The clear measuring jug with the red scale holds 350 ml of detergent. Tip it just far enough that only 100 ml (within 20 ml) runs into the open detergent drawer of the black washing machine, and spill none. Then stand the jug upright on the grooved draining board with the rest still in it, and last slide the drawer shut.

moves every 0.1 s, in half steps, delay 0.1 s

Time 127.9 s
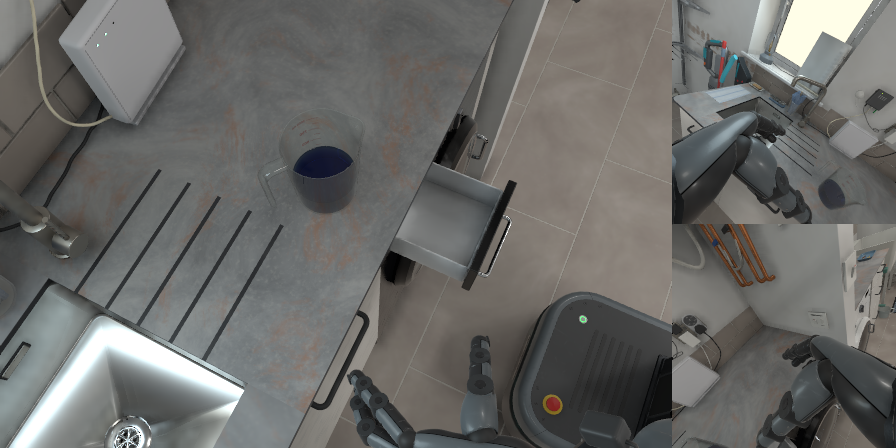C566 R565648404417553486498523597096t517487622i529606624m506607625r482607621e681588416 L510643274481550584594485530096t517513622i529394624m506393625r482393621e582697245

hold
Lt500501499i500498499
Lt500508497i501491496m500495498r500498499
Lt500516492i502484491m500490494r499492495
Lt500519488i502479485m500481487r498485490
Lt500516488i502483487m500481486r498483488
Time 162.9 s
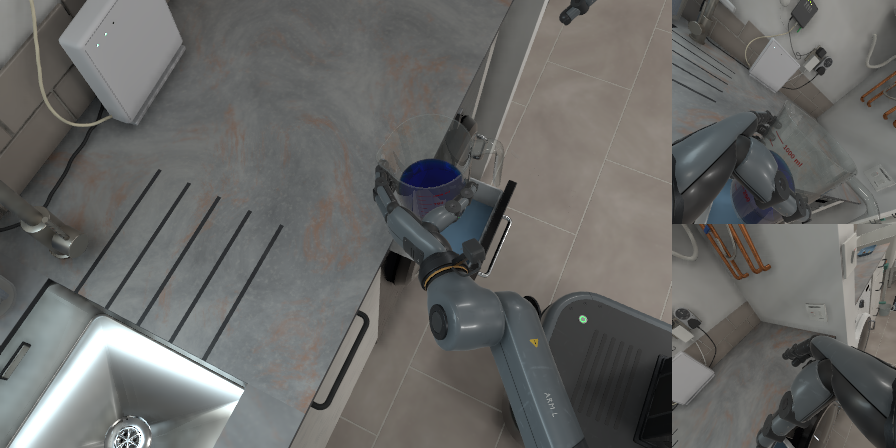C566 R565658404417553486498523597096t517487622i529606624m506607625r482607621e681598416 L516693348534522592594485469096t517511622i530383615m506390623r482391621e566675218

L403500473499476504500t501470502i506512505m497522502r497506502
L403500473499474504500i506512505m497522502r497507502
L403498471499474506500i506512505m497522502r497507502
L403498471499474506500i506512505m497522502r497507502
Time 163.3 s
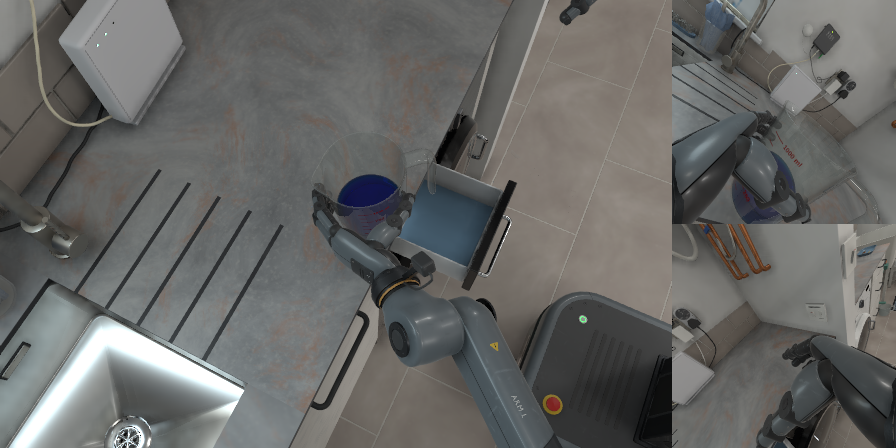C566 R565658404417553486498523597096t517487622i529606624m506607625r482607621e681598416 L494694342515524596598488487096t517511622i530383615m506390623r482391621e566680223

L403498473499476506500i506512505m497522502r497507502
L401498474499476506500i506512505m497522502r497507502
L401498474499474506500i506512505m497522502r497507502
L403498473501474506500i506512505m497522503r497507502
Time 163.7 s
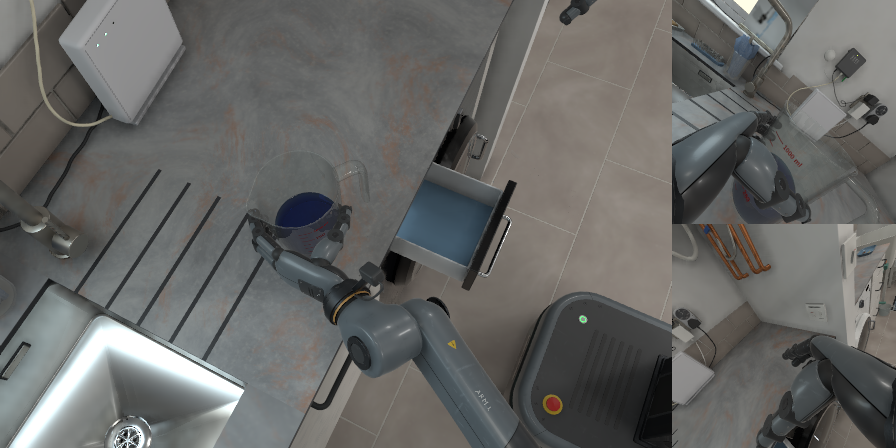C566 R565658404417553486498523597096t517487622i529606624m506607625r482607621e681598416 L471695335497526597600493505096t517511622i530383615m506390623r482391621e564686232

L410498476501476506500i506512505m497522503r496507502
L416498478499478506500i506511505m497522502r496507502
L427498482499482506500i506511505m497522502r496507502
L435500485499484504500i506512505m497522502r496507502
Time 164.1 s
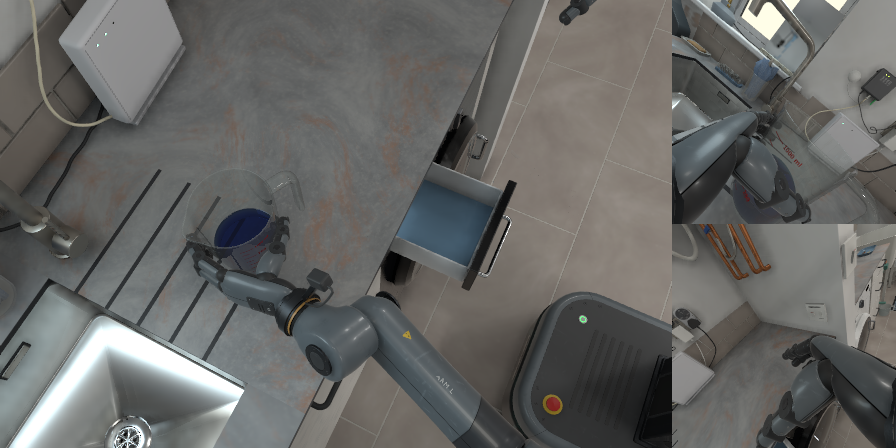C566 R564658404417553486498523597096t517487622i529606624m506607625r482607621e681598416 L451696329479526594598498522096t517511622i530383615m506389624r482391621e560688243

L448506489498488502500i506512505m497522502r496507502
L458512492500492502500i507512505m497522502r496507502
L469514496500494502500i507512505m497522502r496507502
L479514497500496502500i507512505m497523502r496507502
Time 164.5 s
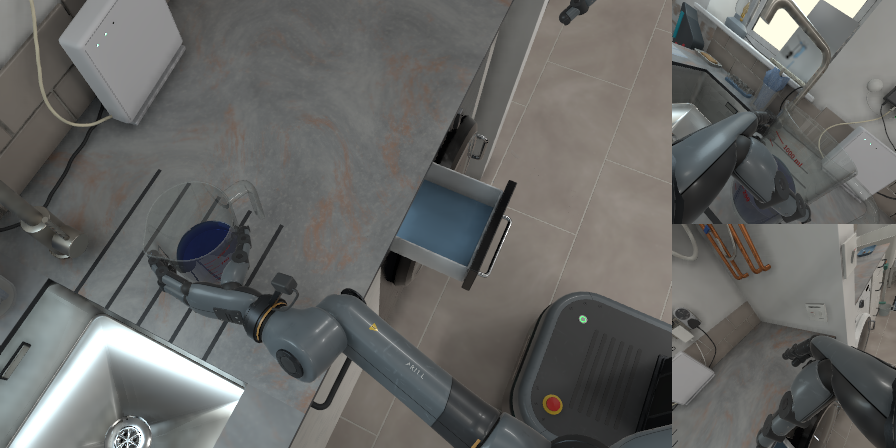C566 R564658404417553486498523597096t517487622i529606624m506607625r482607621e681598416 L439699327472527592596499529096t517511622i530383615m506389624r482391621e556687251

L490514499i507512505m497523502r496507502
L498512500i507512505m497523502r496507502
L502508500i507512505m497523502r496507502
L502506500i507512504m497523502r496507502
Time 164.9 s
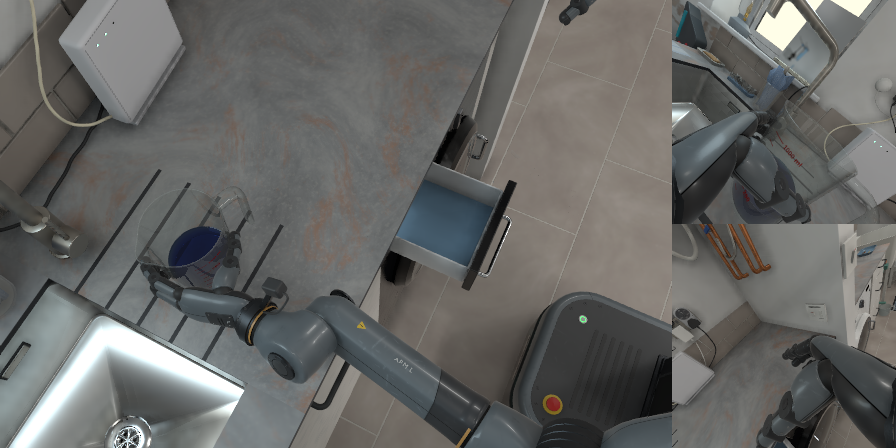C566 R564658404417553486498523597096t517487622i529606624m506607625r482607621e681598416 L437702327470526592595500531096t517511622i530383615m506390624r482391621e556687253

Li507512504m497523502r496507502
Li507511504m497523502r496506502
Li507511505m497523502r496507502
Li507511505m497523502r496507502
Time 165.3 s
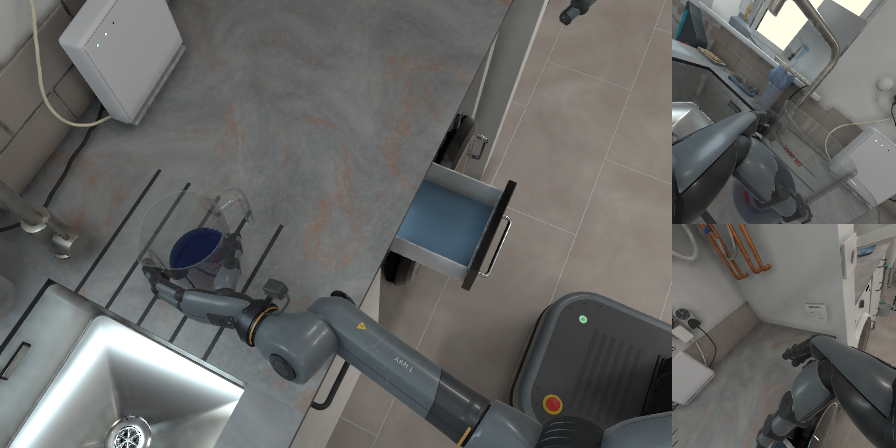C566 R565658404417553486498523597096t517487622i529606624m506607625r482607621e681598416 L437703327470526592595500531096t517511622i530384615m506390624r482391621e556687254

Li507511505m497523502r496507501
Li507511505m497523502r496507501
Li507511505m497523502r496506502
Li507512505m497523502r497509503
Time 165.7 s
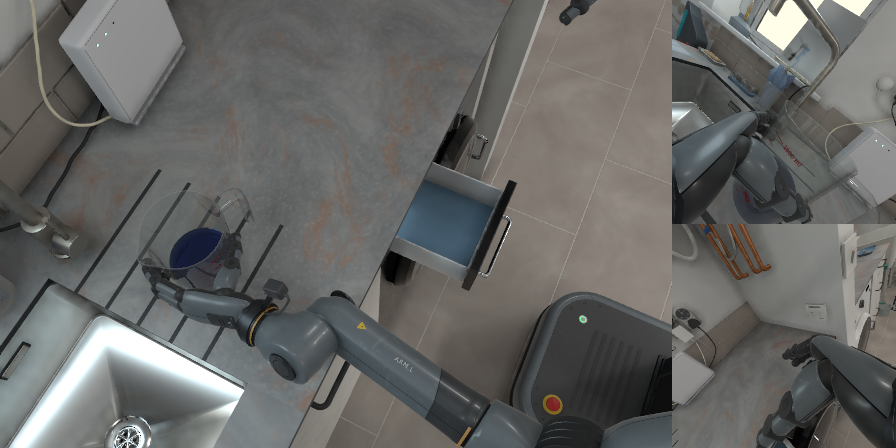C566 R565658404417553486498523597096t517487622i529606624m506607625r482607621e681598416 L437703327470526592595500531096t517511622i530383615m506390624r482392620e556688254

Li507512505m497523502r497509503
Li507512505m497523502r496506502
Li507512504m497523502r496506501
Li507512504m497523502r496506501
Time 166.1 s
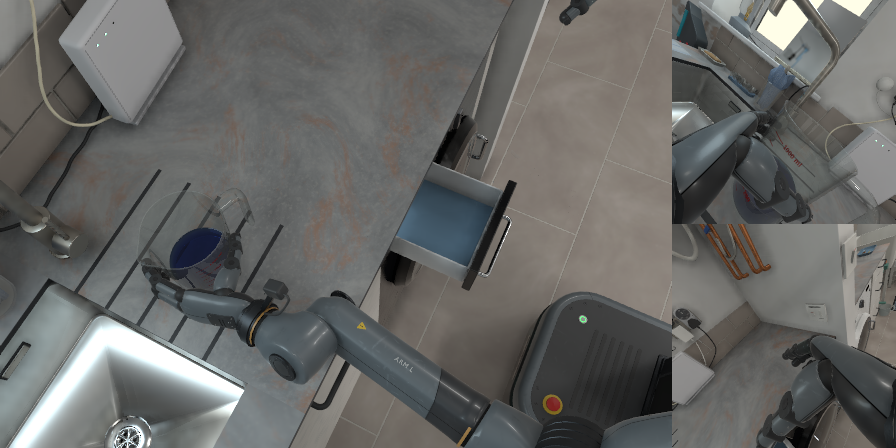C566 R565658404417553486498523597096t517487622i529606624m506607625r482607621e681598416 L437703327470526592595500531096t517511622i530383615m506390624r482392621e556688254

Li507511504m497523502r496506501
L502498500i507511505m497523502r496508502
Li507511505m497523502r497509503
Lt501471503i506510505m498519502r498509503
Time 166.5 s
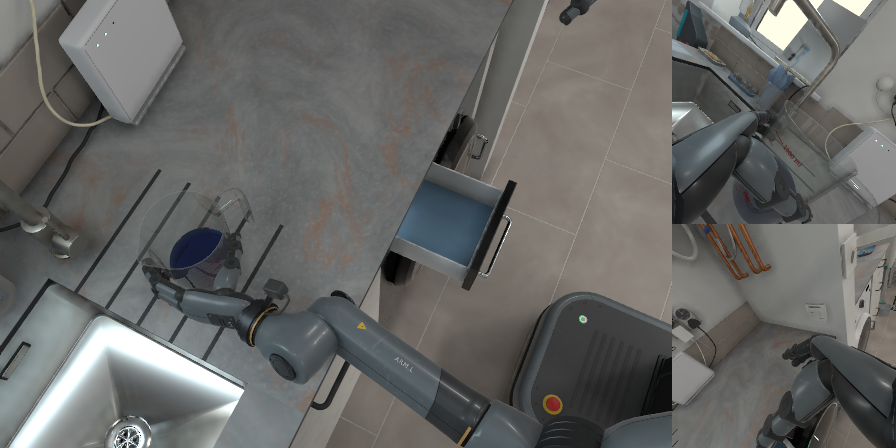C566 R565658404417553486498523597096t517487622i529606624m506607625r482607621e681598416 L437703327470526592595500531096t517511622i530383615m506390624r482392620e556688254

L502500500t500486502i503505502m498510502r498504501
Lt500499500i500501500m500500501r500500499
Lt500501500i500500499m500499499r500499499
Lt500502500i500499499m500499499r500498499
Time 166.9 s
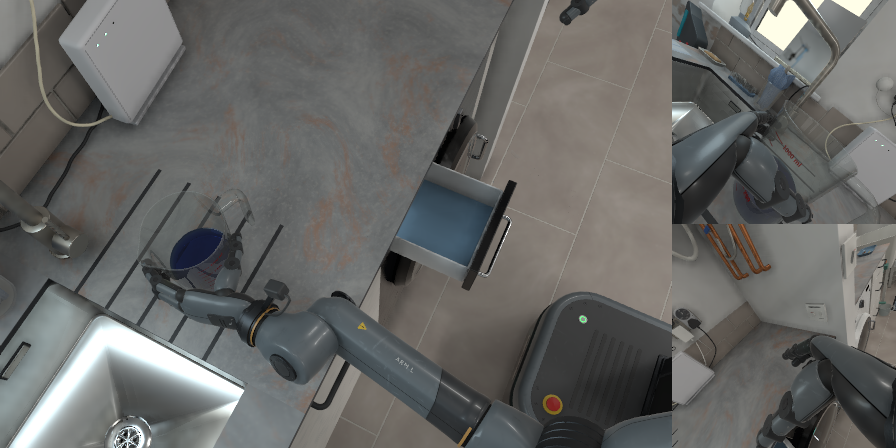C566 R565658404417553486498523597096t517487622i529606624m506607625r482607621e681598416 L437703327470526592595500531096t517512621i530382614m506388624r482391620e556688254

Lt500501500i500498498m500498498r500498499
Lt501501500i500497497m500497498r500496498
Lt501507497i501492495m500492494r499491494
Lt501518491i501491495m500488491r499490493
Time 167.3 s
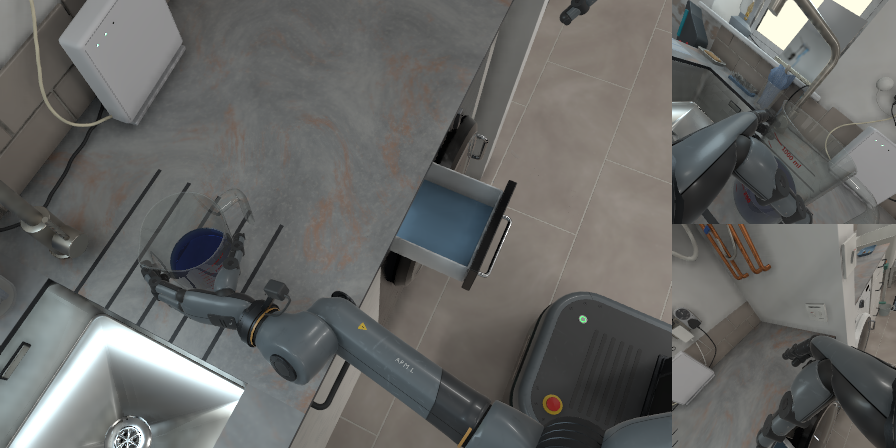C566 R565658404417553486498523597096t517487622i529606624m506607625r482607621e681598416 L437703327470526592595500531096t517516621i531379611m506385621r481387618e556688254

Lt500522483m500487489r499489491
Lt500515488m500489490r499487490
L500500500t500507493i500499499r499491493
Lt500501498r499494495
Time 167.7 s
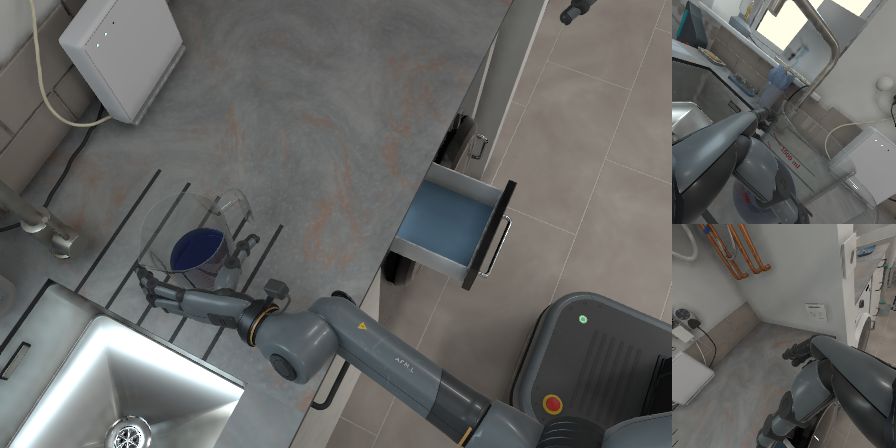C566 R565658404417553486498523597096t517487622i529606624m506607625r482607621e681598416 L437703327470526592595500531096t517537607i532371607m506371609r480372607e556688254

Lr500498498
hold
hold
L508496473t500497502i500503503m500503503r500504503
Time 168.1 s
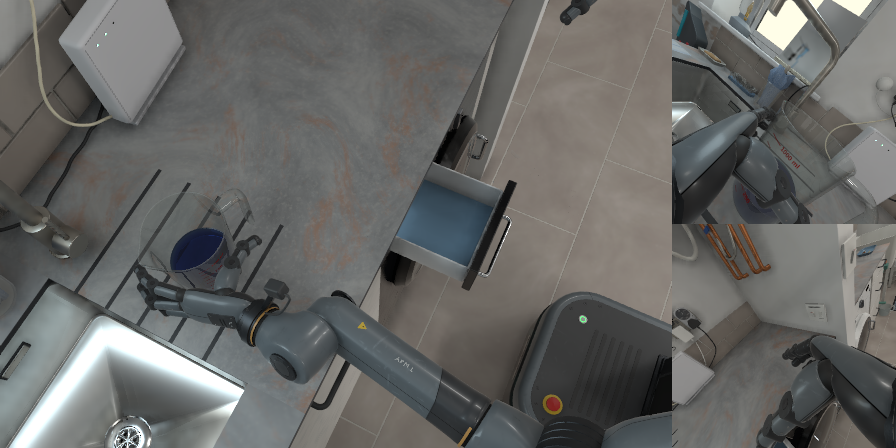C566 R565658404417553486498523597096t517487622i529606624m506607625r482607621e681598416 L437703327470526592595500531096t517537606i532371606m506369607r479369604e556688254

L518494445t500494507i499508508m500509508r501509508
L530490423t500488509i499511509m500512509r501512510
L539486416500502502500t500487508i499513509m500512509r501512509
L554484426498510500500t500487507i498514509m500512508r501513508
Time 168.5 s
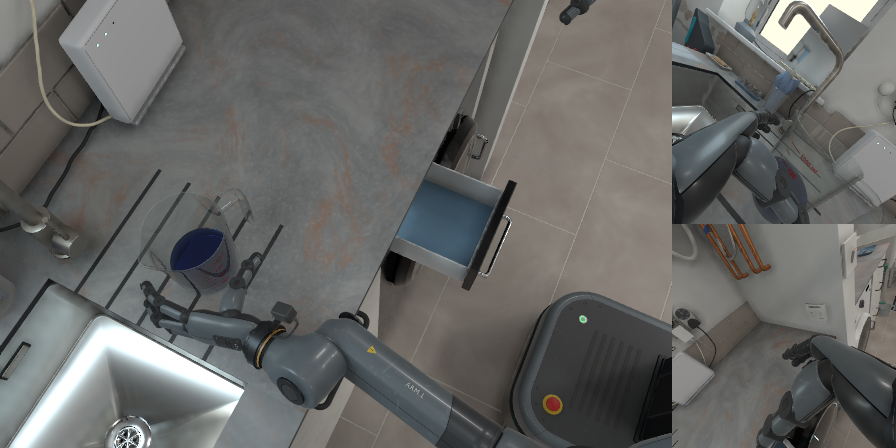C566 R565658404417553486498523597096t517487622i529606624m506607625r482607621e681598416 L442701314470526592595500531096t517528614i531380615m506379615r481379612e562688238

L569484444496518501500t500492504i499512507m500511507r501512507
L581492472496526501500i499511506m500512505r501511505
L586498494494534499500t500498500i499512503m500512503r501511503
L587502504492536497500t499496502i499510502m500511502r501510501e497392436
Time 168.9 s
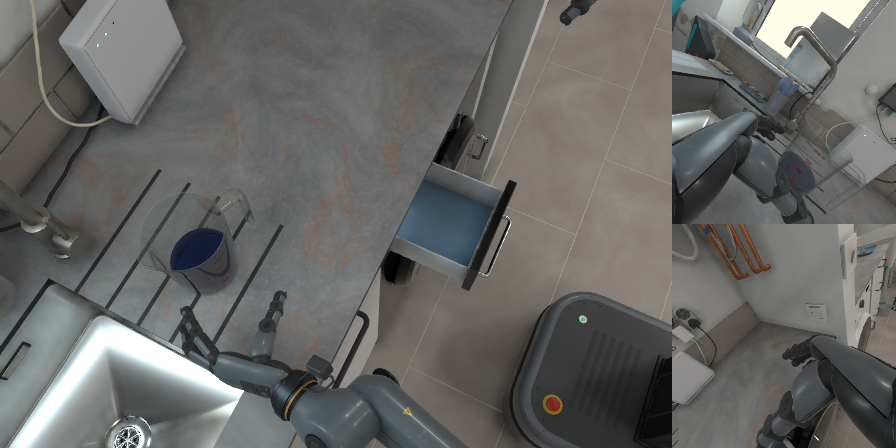C566 R565658404417553486498523597096t517487622i529606624m506607625r482607621e681598416 L458699304483529594599501517096t517518619i529394623m506393624r482394621e567674217

L587504504492534497500t499494503i499509501m500510501r501512500
L596508505492522497500t500490504i499510500m500512500r501511500
L602508506492508497500t500488503i499512500m500511500r501512500
L602512510492492497500t500490502i499511500m500512500r501512500
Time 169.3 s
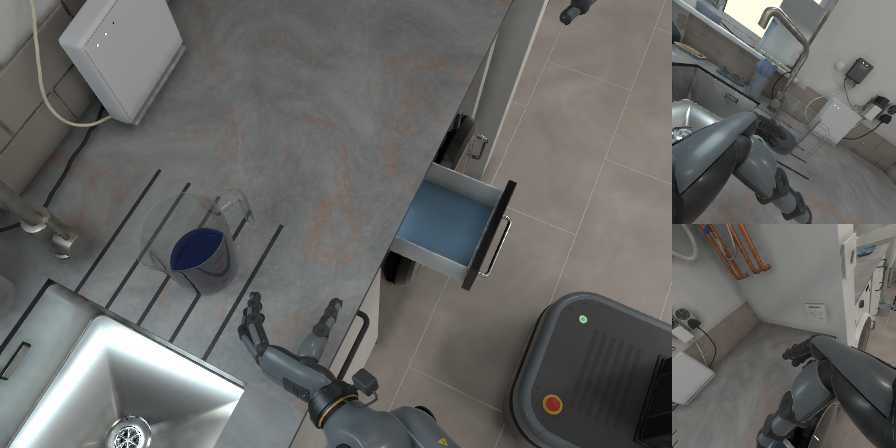C566 R564658404417553486498523597096t517487622i529606624m506607625r482607621e681598416 L478700305502535594600500498085t517510623i528409625m506408625r483408621e574665207

L594512509492478499500t500488500i499511500m500512500r501512500
L589512504490468499500t500490500i500505500m500505500r500505500e619626513
L591512503490464499500t500491500i500505500m500505500r500504500e622614533
L594514505492464499500t500490500
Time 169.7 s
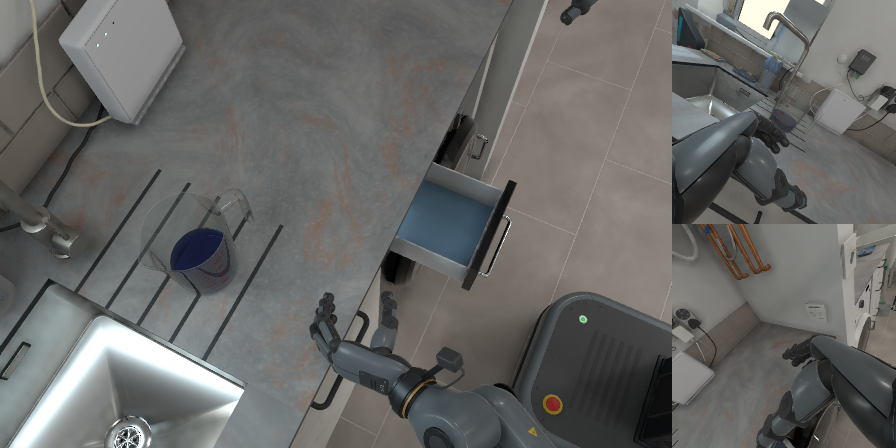C566 R565658404417553486498523597096t517487622i529606624m506607625r482607621e681598416 L499703306486542589599499516060t517496624i527420625m506419625r484420621e600690208

L594514509492466499500t500491500
L595518513492468499500t500500499i500502500m500502500
L595524517492470497500t500490499i499508499m500505499e615544569
L588536526493478497500t500497500i500500499m500501500e601524558
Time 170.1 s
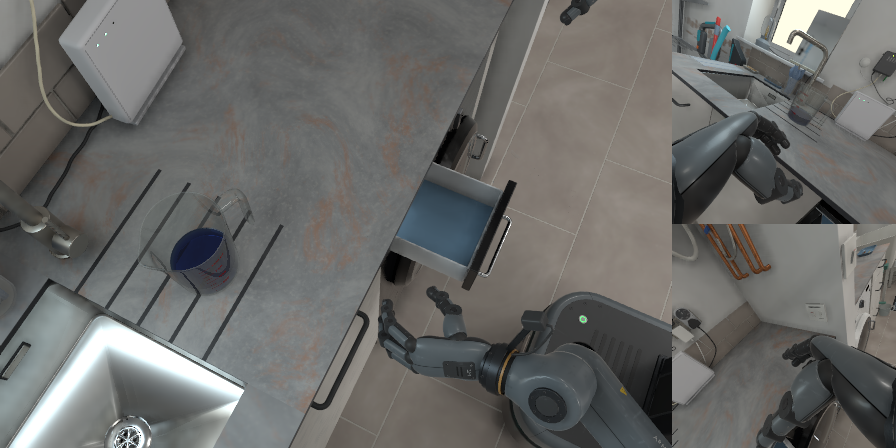C566 R565658404417553486498523597096t517487622i529606624m506607625r482607621e681598416 L519707308464548580591500541050t517489624i526423625m506422625r485422621e626704223

L580548535496488499500t500497500i500498500m500499500e588510548
L575558542496496499500
L573560544
L571562545498502498500
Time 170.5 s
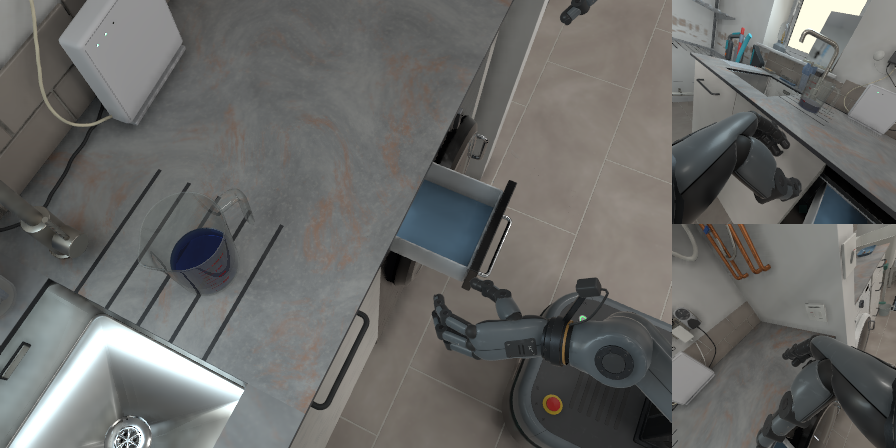C566 R565658404417553486498523597096t517487622i529606624m506607625r482607621e681598416 L537717316458552574587501549046t517484624i526422625m506422625r485422621e645705233

L569562545497502496500e543486520
L569560543497502496500e530488510
L569560543498500498500e526490511
L569560543498500498500e502498500
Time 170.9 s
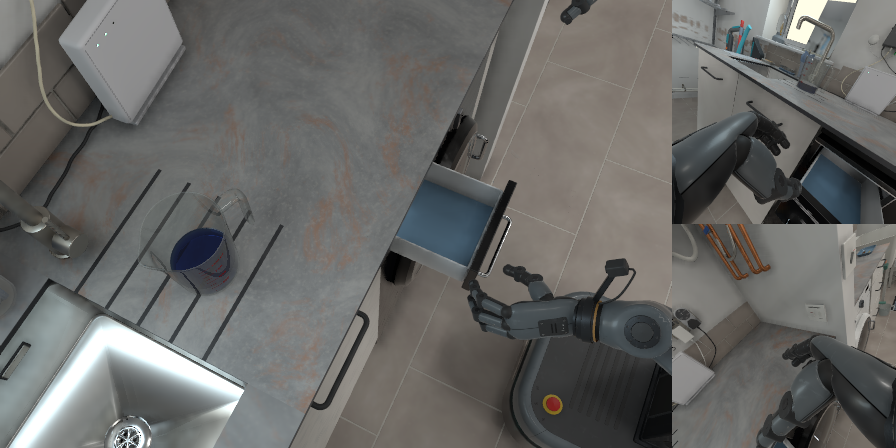C566 R565658404417553486498523597096t517487622i529606624m506607625r482607621e681598416 L552731325459555573587500549046t517485624i526422625m506422625r485422621e653702237

L567560545498502498500e489504495
L550560552498502498500e475518512
L529560563498500498500e455532525
L505552564e437540529
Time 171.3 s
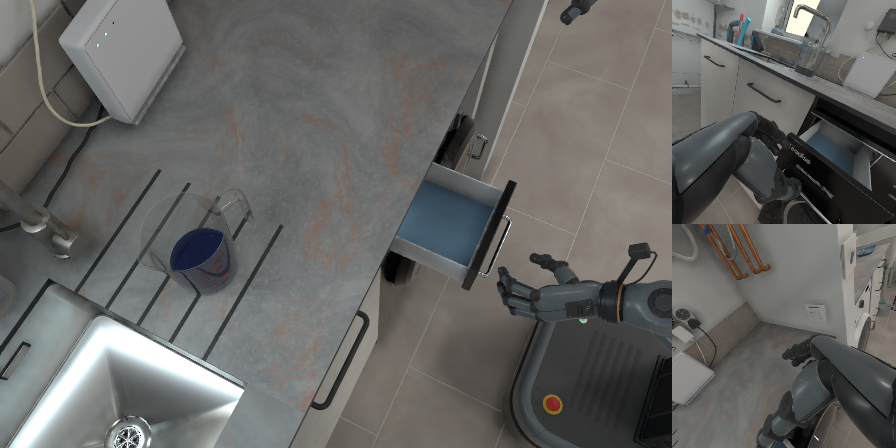C566 R565658404417553486498523597096t517487622i529606624m506607625r482607621e681598416 L565744337460557572587500549046t517485624i526422625m506422625r485422621e647706240

L485538555e440536533
L470522543e458526534
L458508530e471518534
L449500525e466516531
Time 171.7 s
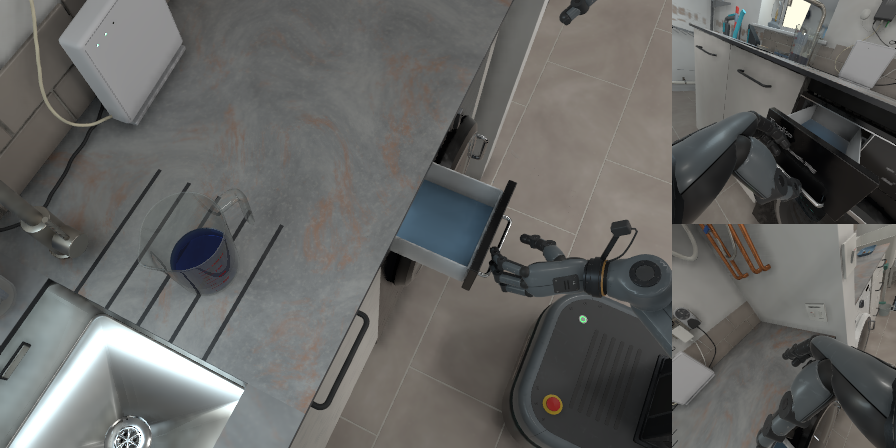C566 R565658404417553486498523597096t517487622i529606624m506607625r482607621e681598416 L561752348460557572587501549045t517485624i526424624m506422625r485422621e637713247

L443498528i500497500e447516524
L440498531i500496500e441516525
L436498531i500495501e450514533
L436498531e459510538
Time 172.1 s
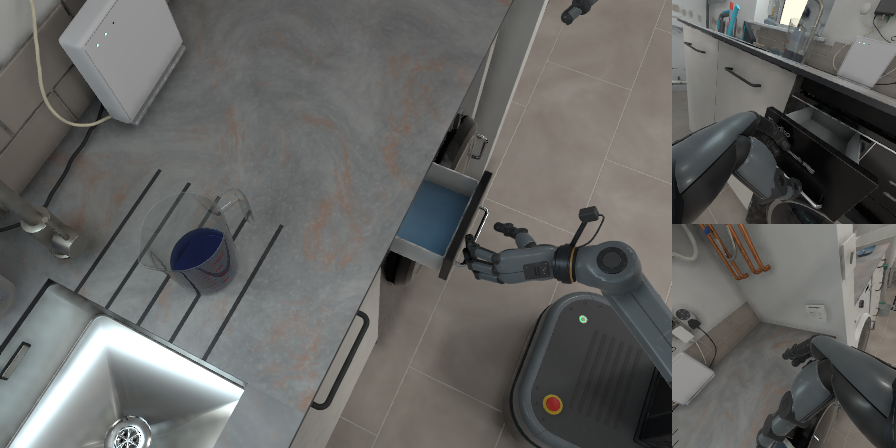C566 R565658404417553486498523597096t517487622i529606624m506607625r482607621e681598416 L549752354460557572587500548044t517485624i526425624m506422625r485422621e626716253

L437498529i501494501e459508538
L437498529
L439498529i501493500
L445498526
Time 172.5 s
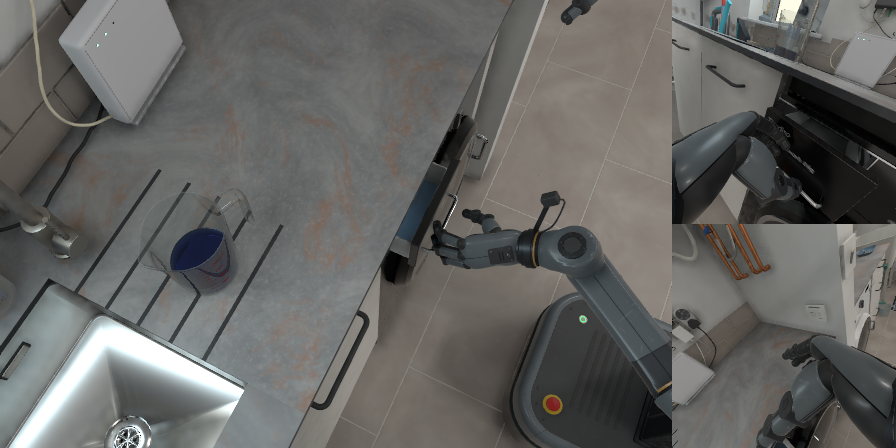C566 R565658404416553486498523597096t517487622i529606624m506607625r482607621e681598416 L536752360460557572588500548045t517485624i526424625m506422625r485422621e617717262

L451500523i501493500
L460500518
L471500512
L483500506i501494501
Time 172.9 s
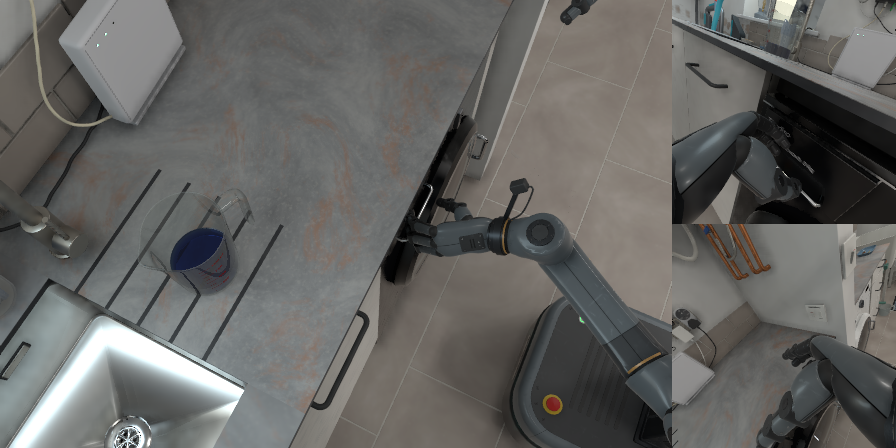C566 R565658404416553486498523597096t517487622i529606624m506607625r482607621e681598416 L526752365460557572588501548046t517485624i526422624m506422625r485422621e611717268

hold
hold
L496500503i501492500
Li501491500
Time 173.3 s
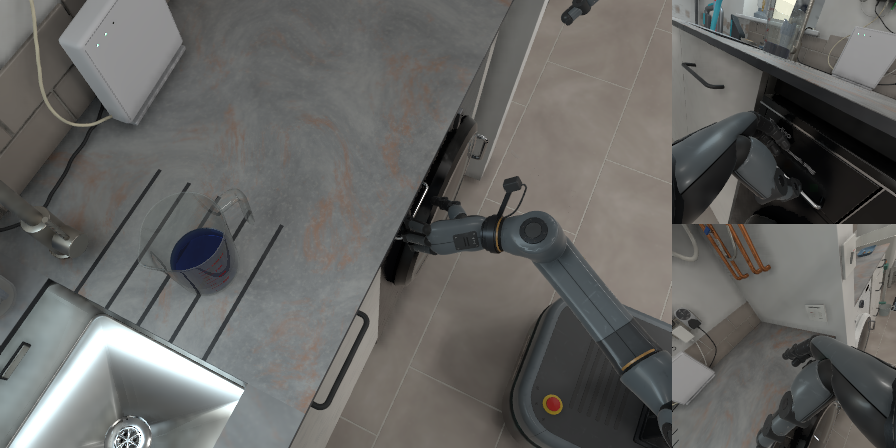C566 R565658404416553486498523597096t517487622i529606624m506607625r482607621e681598416 L525751365460557571587501548045t517485624i526424625m506422625r485422621e611717268

L493500505
L489500508
L489500508i501489501
hold
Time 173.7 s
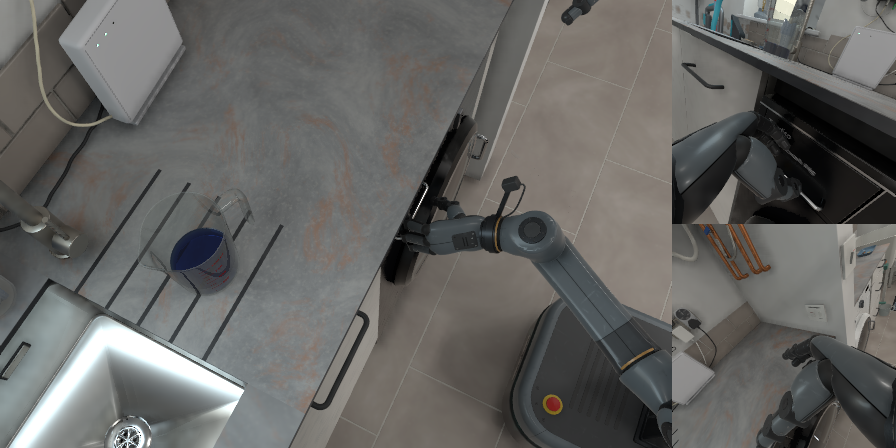C566 R565657404416553486498522597096t517487622i529606624m506607625r482607621e681598416 L524751365460557571587501549044t517485624i526426624m506422625r485422621e610717268

Li501486501
Li501485501
Lt500501500i502483501m500499500r500499500
L508496499t500503500i502480501m500497500r500497500e492500485
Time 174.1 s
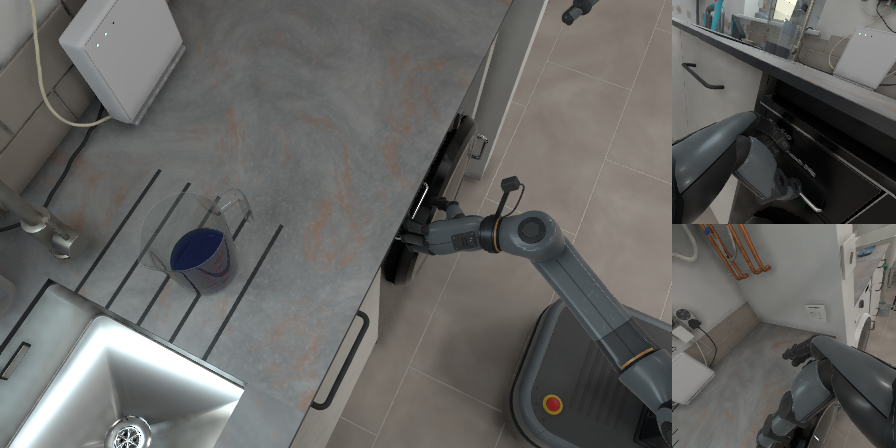C566 R565658404416553486498522597096t517487622i529606624m506607625r482607621e681598416 L524751365460557571587501549044t517485624i526426624m506422625r485422621e610717268

L526492486t500501500m500499500r500499500e497500464
L540492472t500506500i502478499m500494500r499494500e514502456
L554492466t500503500i501492499m500497500r500497500e532502453
L556490466t500508500i500502500m500492500r499492500
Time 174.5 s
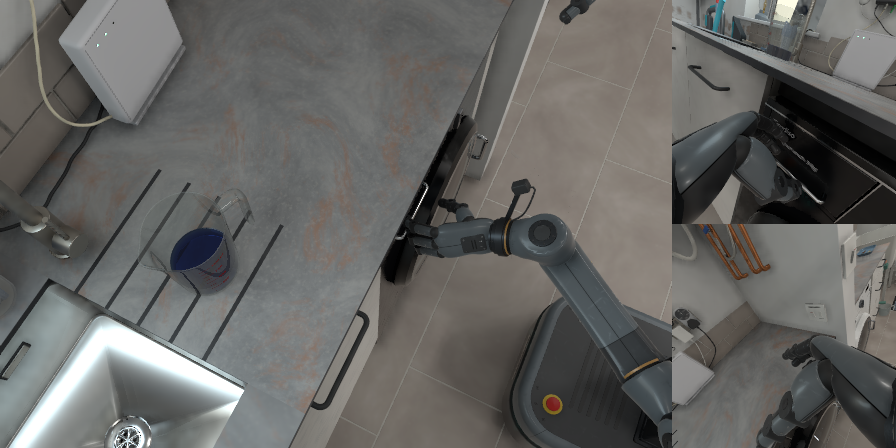C566 R564658404417553486498523597096t517487622i529606624m506607625r482607621e681598416 L531750361460557571587501548061t517488624i528404624m506418625r484418621e613717260

L548490471t500504500i499510501m500496500r500496500
R500500502 L539494476t500506500i499505500m500494500r499494500
L528496482t500504500i500502500
L517498490
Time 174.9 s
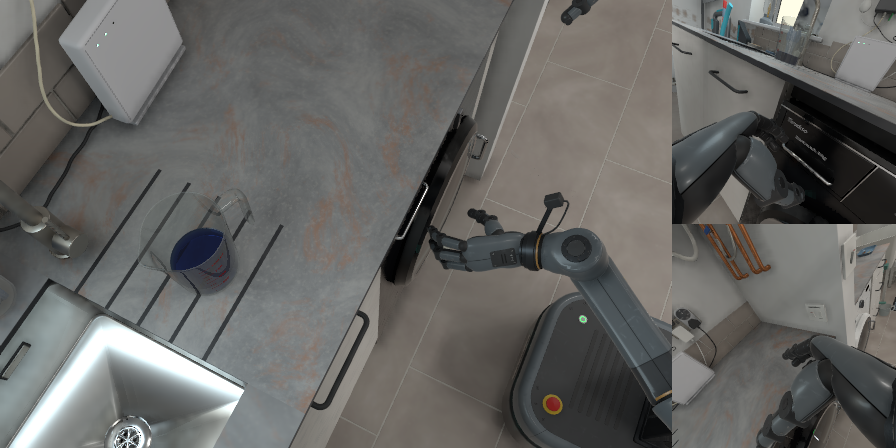C566 R565658404417553486498523597096t517487622i529606624m506607625r482607621e681598416 L540748355460557571588501548067t517494624i527411625m506412625r484411621e620717253

L508500497
L502500500
hold
hold
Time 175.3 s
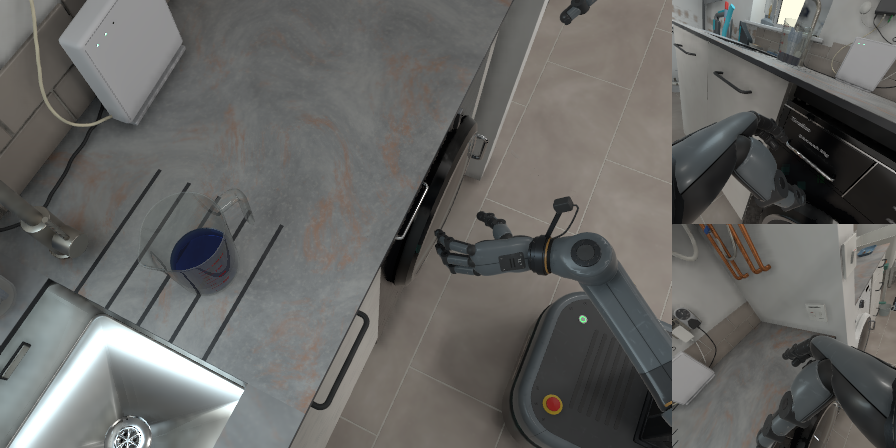C566 R565658404417553486498523597096t517487622i529606624m506607625r482607621e681598416 L542748354460557572588501548070t517496624i528410625m506410625r484410621e621716253

hold
hold
L498500498
hold
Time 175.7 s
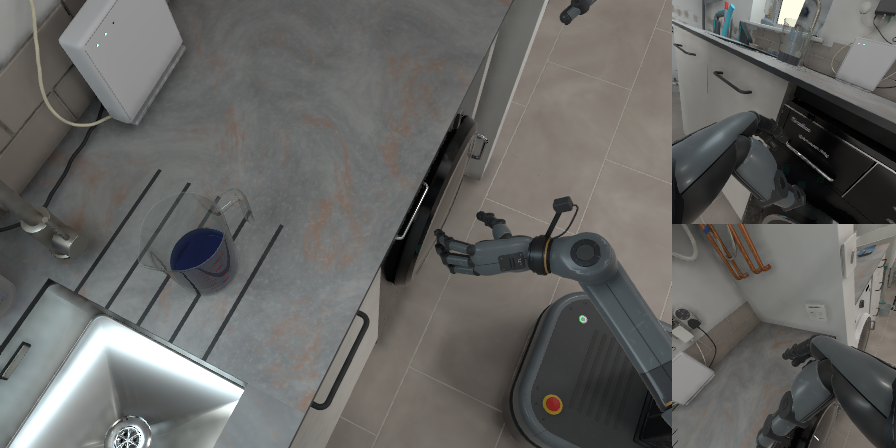C566 R565658404417553486498523597096t517487622i529606624m506607625r482607621e681598416 L542748354460557572588501548070t517496624i528410625m506410625r484410621e621716253

hold
hold
hold
hold
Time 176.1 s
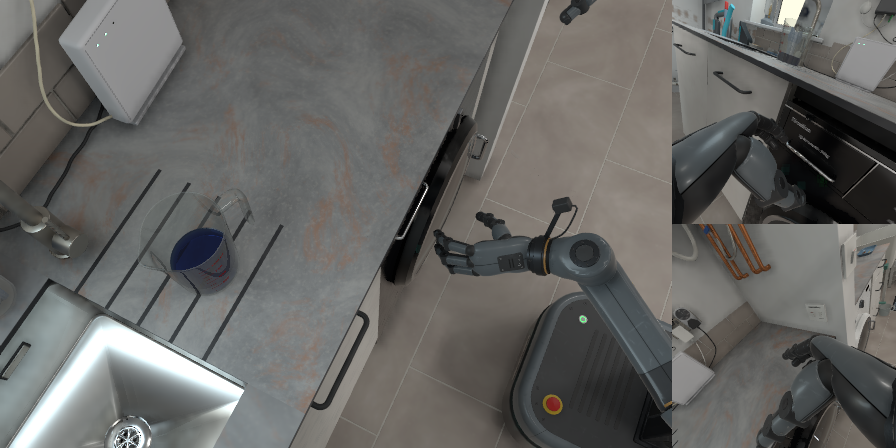C566 R565658404417553486498523597096t517487622i529606624m506607625r482607621e681598416 L542748354460557572588501548070t517496624i528410625m506410625r484410621e621716252

hold
hold
hold
hold
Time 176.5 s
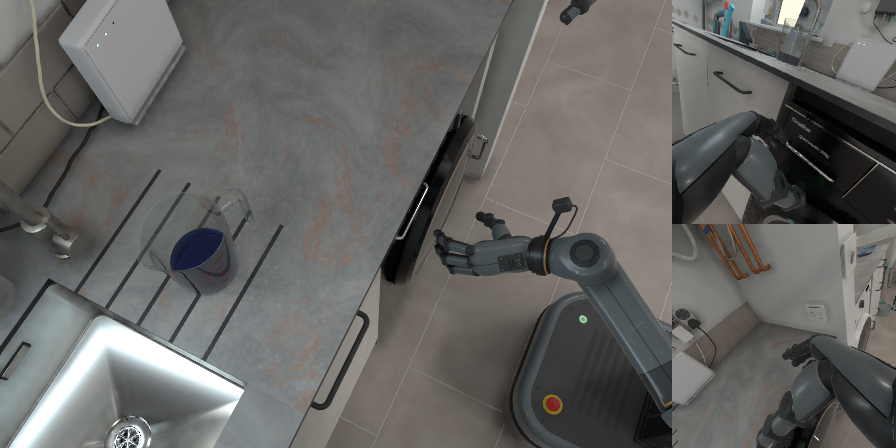C566 R565658404417553486498523597096t517487622i529606624m506607625r482607621e681598416 L542748354460557572588501548070t517496624i528410625m506410625r484410621e621716252

hold
hold
hold
hold
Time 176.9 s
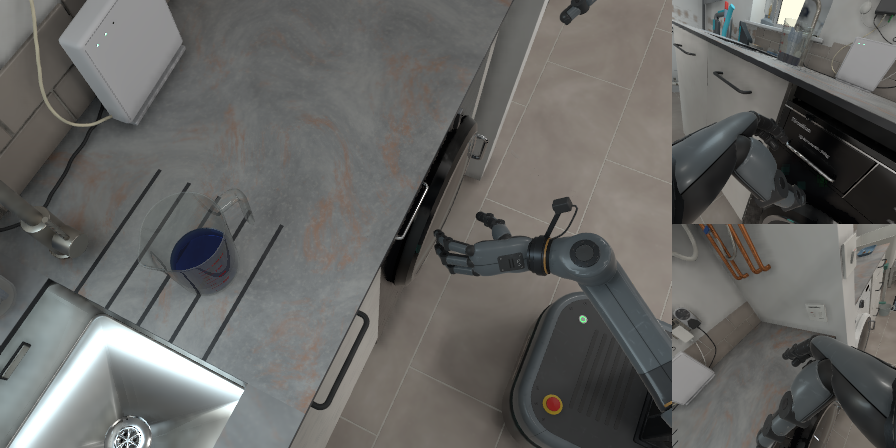C566 R565658404417553486498523597096t517487622i529606624m506607625r482607621e681598416 L542748354460557572588501548070t517496624i528410625m506410625r484410621e621716252

hold
hold
hold
hold
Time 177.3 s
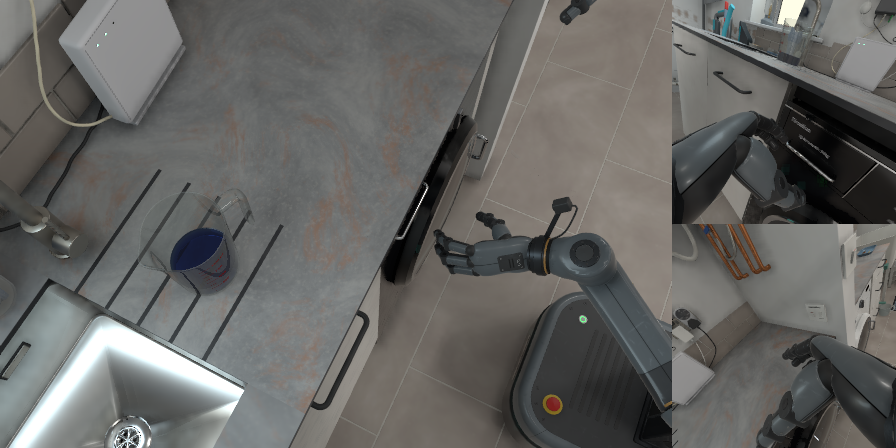C566 R565658404417553486498523597096t517487622i529606624m506607625r482607621e681598416 L542748354460557572588501548070t517496624i528410625m506410625r484410621e621716252

done
